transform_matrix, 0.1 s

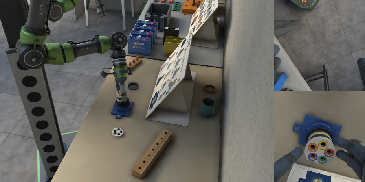R 268 -260 945, 1 1 -100, 9 100 1, 57, tips 0 -37 145, 12 36 147, -12 37 147. L 272 420 1042, 0 0 -100, -51 86 0, 126, tips 0 75 145, 12 -74 147, -12 -74 147. Base. Camera 55 -1268 1802, 21 74 -64, 96 -27 0
right matrix: -0.996 0.094 0.009 0.268 0.094 0.996 0.006 -0.260 -0.008 0.006 -1.000 0.945; gripper: 0.057; thumb: 0.000 -0.037 0.145; index: 0.012 0.036 0.147; middle: -0.012 0.037 0.147
left matrix: -0.863 -0.506 -0.001 0.272 -0.506 0.863 0.000 0.420 0.001 0.000 -1.000 1.042; gripper: 0.126; thumb: 0.000 0.075 0.145; index: 0.012 -0.074 0.147; middle: -0.012 -0.074 0.147
base: 0.000 0.000 0.000

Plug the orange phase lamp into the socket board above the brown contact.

right matrix: -0.996 0.094 0.008 0.268 0.094 0.996 0.006 -0.260 -0.008 0.007 -1.000 0.946; gripper: 0.058; thumb: 0.000 -0.038 0.145; middle: -0.012 0.038 0.147
left matrix: -0.863 -0.506 -0.001 0.272 -0.506 0.863 0.000 0.421 0.001 0.001 -1.000 1.042
